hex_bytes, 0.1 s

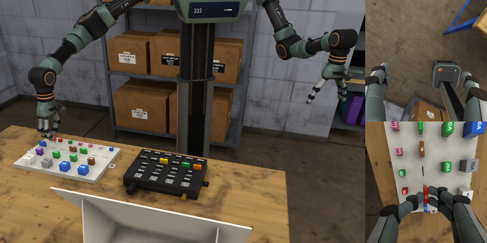R -508 613 984, -2 100 -8, -26 -8 -96, 4, tips 0 -11 145, 12 10 146, -12 10 147. L 576 474 1057, 0 100 0, -97 0 -24, 126, tips 0 75 145, 12 -74 147, -12 -74 147. Base. Camera 678, 1 48 87, 100 -1 0

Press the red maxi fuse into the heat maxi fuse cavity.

919811798800800800FFF8008008008008008008008008007FB8037FD800800800000800800800800800800800800800800800800
